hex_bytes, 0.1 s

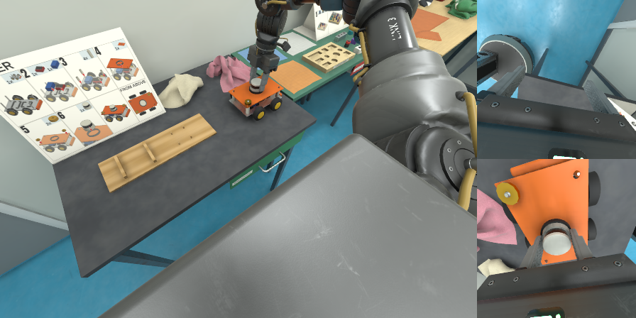R 72 446 629, -14 99 -10, 60 0 -80, 49. L -558 363 22, 0 100 0, -65 0 76, 110. Base. Head -36 58. Camera 1324, 0 84 54, 100 0 0

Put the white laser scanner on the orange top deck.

7FC8007E7800800800A54800800800800800800000800800800800800
